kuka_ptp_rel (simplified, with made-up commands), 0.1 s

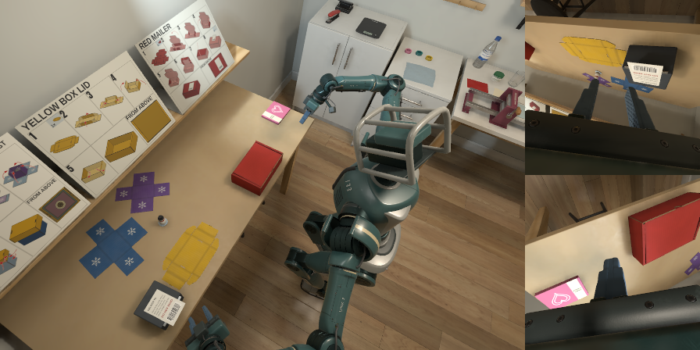R joints 133 77 -121 118 -70 71 41, 417 -281 987, 25 35 -90, -1 93 36, 0. L joints 137 111 -112 77 -67 83 -49, 358 625 970, 67 -38 -64, 38 91 -14, 40. Torso joints 316. Base. Camera 178 670 1957, 22 -51 -83, -88 -48 6

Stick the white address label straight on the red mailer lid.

R: PTP_REL {A1 0.00, A2 0.11, A3 -0.01, A4 -0.02, A5 0.01, A6 0.02, A7 -0.10}
L: PTP_REL {A1 -0.02, A2 0.05, A3 0.12, A4 0.19, A5 -0.08, A6 0.02, A7 0.13}
SET_base({forward -1.3, left 14.4, turn_left 0.08})
